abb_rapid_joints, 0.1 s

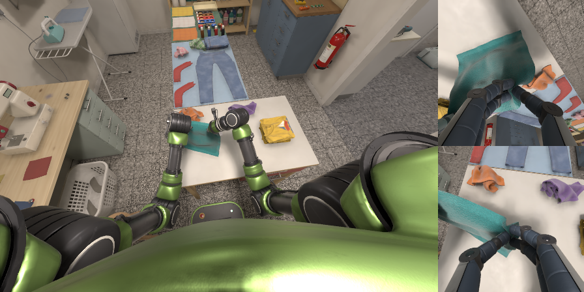R joints -14 3 120 34 -93 91, 538 -59 1037, 51 2 -86, 20 -98 9, 0, tips 0 -10 145, 12 6 147, -12 4 146. L joints -20 6 116 -31 -81 -119, 569 96 1034, 32 -18 -93, 74 66 12, 0, tips 0 10 145, 12 -3 146, -12 -5 146. Torso joints 711. Base. Head -9 63. Camera 96 -10 1697, 45 -7 -89, -15 -99 0
T_ROB_R: MoveAbsJ [-13.8,3.1,119.9,34.4,-92.5,90.8], vmax, fine, tool0;
T_ROB_R: g_MoveTo 0.0;
T_ROB_R: Set_thumb [0.0,-9.8,145.1];
T_ROB_R: Set_index [11.5,5.5,146.7];
T_ROB_R: Set_middle [-11.5,3.5,145.6];
T_ROB_L: MoveAbsJ [-19.9,6.0,116.2,-31.3,-81.2,-119.0], vmax, fine, tool0;
T_ROB_L: g_MoveTo 0.0;
T_ROB_L: Set_thumb [0.0,9.9,145.1];
T_ROB_L: Set_index [11.5,-3.4,146.4];
T_ROB_L: Set_middle [-11.5,-4.6,146.2];
Set_torso [711.1];
Set_base [0.0,0.0,0.0];
Set_head [-8.7,63.0];

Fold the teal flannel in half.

T_ROB_R: MoveAbsJ [-14.5,2.8,120.7,33.8,-92.2,89.2], vmax, fine, tool0;
T_ROB_R: Set_thumb [0.0,16.7,129.4];
T_ROB_R: Set_index [11.5,-17.3,135.0];
T_ROB_R: Set_middle [-11.5,-15.5,134.8];
T_ROB_L: MoveAbsJ [-19.8,5.2,117.9,-32.3,-81.9,-117.7], vmax, fine, tool0;
T_ROB_L: Set_thumb [0.0,-17.5,128.6];
T_ROB_L: Set_index [11.5,18.6,134.0];
T_ROB_L: Set_middle [-11.5,15.7,134.9];
Set_base [-0.1,-0.2,0.0];
